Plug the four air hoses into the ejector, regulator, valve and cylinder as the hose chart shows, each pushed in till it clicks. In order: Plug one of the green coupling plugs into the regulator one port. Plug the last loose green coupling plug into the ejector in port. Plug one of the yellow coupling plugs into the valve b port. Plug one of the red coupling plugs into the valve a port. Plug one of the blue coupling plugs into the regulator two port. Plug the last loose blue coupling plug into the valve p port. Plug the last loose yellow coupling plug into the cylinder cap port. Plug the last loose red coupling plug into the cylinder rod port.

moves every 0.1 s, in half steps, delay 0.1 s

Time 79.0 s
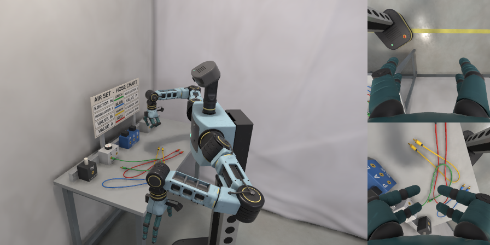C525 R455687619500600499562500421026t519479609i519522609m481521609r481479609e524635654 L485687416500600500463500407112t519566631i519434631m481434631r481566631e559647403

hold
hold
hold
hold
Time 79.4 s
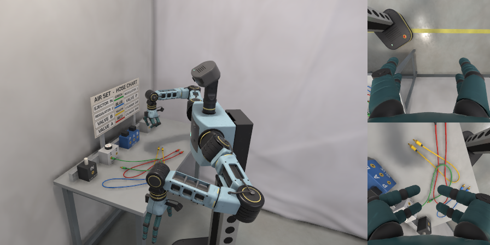C525 R455687619500600499562500421026t519479609i519522609m481521609r481479609e523635654 L485687416500600500463500407112t519566631i519434631m481434631r481566631e559647403

R503498501
hold
hold
B500499499
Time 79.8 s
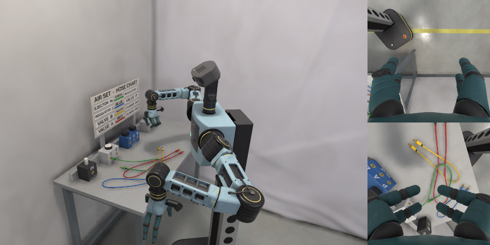C525 R455686619500600499562500421026t519479609i519522609m481521609r481479609e523635654 L485687416500600500463500407112t519566631i519434631m481434631r481566631e559647403

B501496491
B503490478
B505484464
R499504509500500500500 B506478451
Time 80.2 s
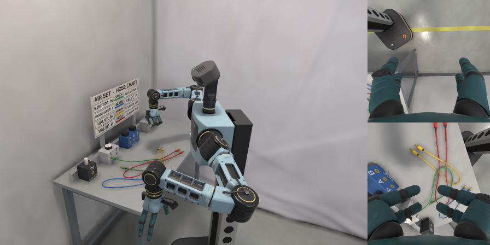C525 R460686627500600500557500418026t519479609i519522609m481521609r481479609e529635659 L477687423500600500458500409112t519566631i519434631m481434631r481566631e550647407

B507473440
B507469432
B508467428
B508467426
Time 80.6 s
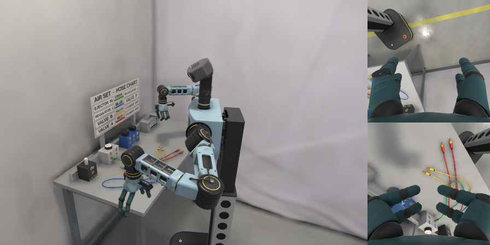C525 R476687656500600500540500408026t519479609i519522609m481521609r481479609e551635673 L453687453500600500441500420112t519566631i519434631m481434631r481566631e522647421

B507468428
B507470434
B507473442
B506478452
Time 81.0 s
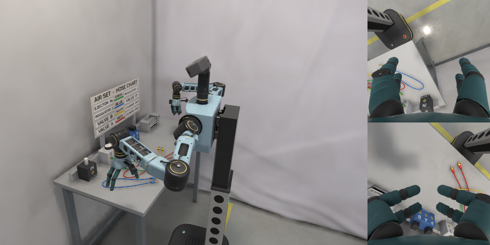C525 R496687679500600500522500403026t519479609i519522609m481521609r481479609e570635680 L437687483500600500427500431112t519566631i519434631m481434631r481566631e501647437

B504484465
B502491480
hold
hold
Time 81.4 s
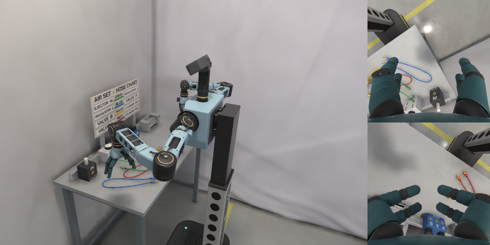C525 R508687689500600500514500401026t519479609i519522609m481521609r481479609e584635684 L431687499500600500421500438112t519566631i519434631m481434631r481566631e488647450

hold
hold
hold
hold
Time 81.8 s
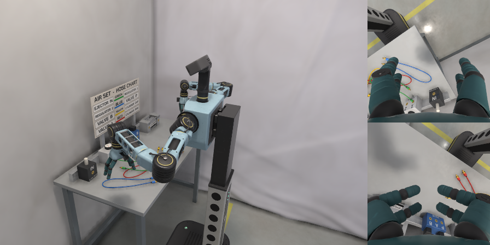C525 R507687688500600500514500401026t519479609i519522609m481521609r481479609e583635684 L431687498500600500421500438112t519566631i519434631m481434631r481566631e488646449

hold
hold
hold
hold
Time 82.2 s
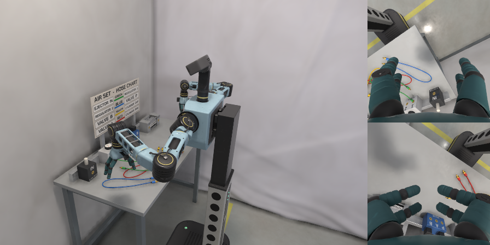C525 R507687688500600500514500401026t519479609i519522609m481521609r481479609e583635684 L431687498500600500421500438112t519566631i519434631m481434631r481566631e488647450

hold
hold
hold
hold
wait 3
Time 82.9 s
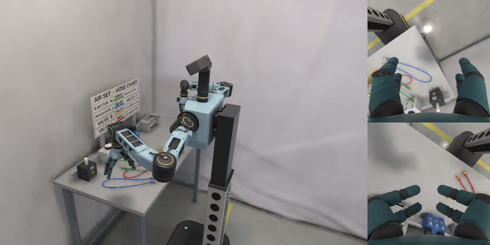C525 R507687688500600500514500401026t519479609i519522609m481521609r481479609e583635684 L431687498500600500421500438112t519566631i519434631m481434631r481566631e488647450

hold
L501506516500496500500t500495500i500505500m500505500r500495500
L498516539500490500500t500488500i500512500m500512500r500488500
L494530576500482500500t500488500i500512500m500512500r500488500
L492542606500474500500t500489500i500511500m500511500r500489500
L492552632500468500500t500489500i500511500m500511500r500489500
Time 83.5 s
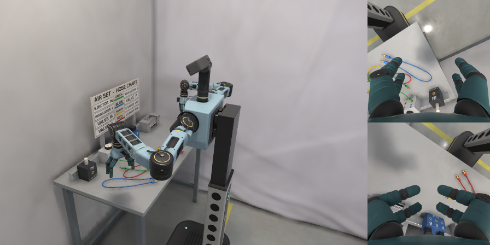C525 R507686688500600500514500401026t519479609i519522609m481521609r481479609e583635684 L431689504500600500424500434097t519556631i519443631m481443631r481557631e484643450

L492558644503464501500t500489496i500511498m500511498r500489498
L494560648503462501500t500489490i500511493m500511493r500489493
L494560650504462501500t500485484i500512487m500512487r500488487
L494560650504462501500t500485484i500516483m500516483r500484483
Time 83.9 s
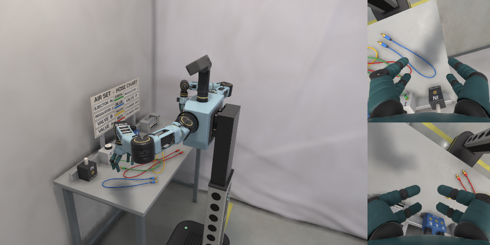C525 R507687688500600500514500401026t519479609i519522609m481521609r481479609e583635684 L428700529500600498441499419067t519541625i519457628m481457628r481543628e458629465

L492560651504464501500t500488488i500514485m500514485r500486485
L492562644505466502500t500491492i500511489m500511489r500489489
L494564637505468502500t500493496i500509493m500509493r500491493
L495566622505472502500t500497498i500507496m500507496r500493496
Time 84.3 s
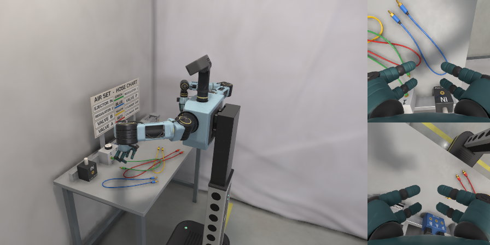C525 R507687689500600500514500401026t519479609i519522609m481521609r481479609e584635684 L426710554501600498459499409036t519525610i519473612m481473612r481527612e442628488

L496568605504478501500t500497499i500502498m500502498r500498498
L498570585503484501500t500499500i500501499m500501499r500499499e475532600
L499570570503488501500t500498499i500503498m500503498r500497498
L499568558503492503500t500500501i500501500m500501500r500499500
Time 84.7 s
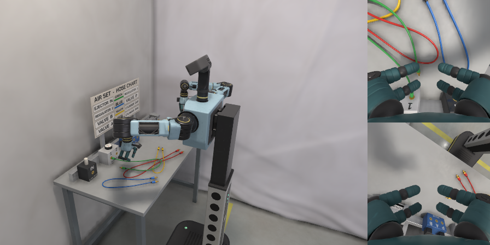C525 R507687689500600500514500401026t519479609i519522609m481521609r481479609e584636684 L425720570501600499470499405029t519522609i519477609m481477609r481523609e437632502

L498562549503494503500t500498499i500504499m500504499r500496499
L498550537t500500501i500500501m500500501r500500501
L498538526503496501500
L501522515
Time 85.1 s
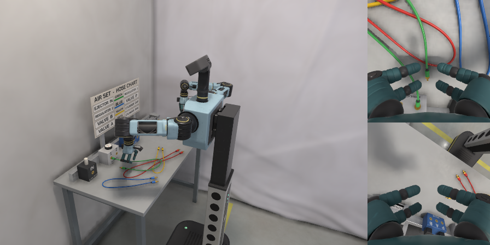C525 R507687689500600500514500401026t519479609i519522609m481521609r481479609e584636684 L425732580500600499474499403025t519521609i519480609m481480609r481520609e436639515

hold
hold
hold
hold
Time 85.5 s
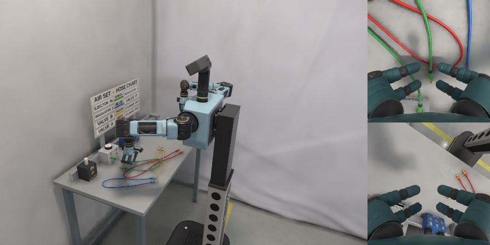C525 R507687689500600500514500401026t519479609i519522609m481521609r481479609e584636684 L425734581500600500476500403026t519521610i519479609m481479609r481521609e436640516

hold
L501498496
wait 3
L490512497499500498500
L482524498499498496500
